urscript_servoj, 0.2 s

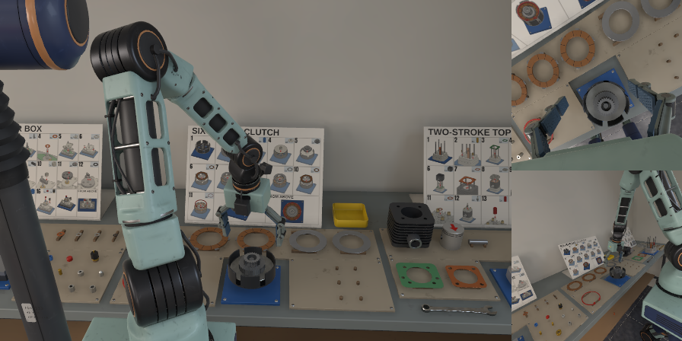R joints -29 22 -50 129 41 29 -38, 438 -110 115, 22 -4 -97, -24 -97 -1, 128. Torso joints 365. Base. Camera -544 -196 824, 88 7 -47, 7 -100 -2
servoj([-0.5008, 0.3904, -0.8783, 2.2512, 0.7155, 0.5034, -0.6693])
rq_move(19)
set_torso([0.365])
set_base([0.000, 0.000, 0.0000])

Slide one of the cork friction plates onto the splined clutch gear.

servoj([-0.5593, 0.6427, -0.9729, 1.9845, 0.7497, 0.7519, -0.2666])
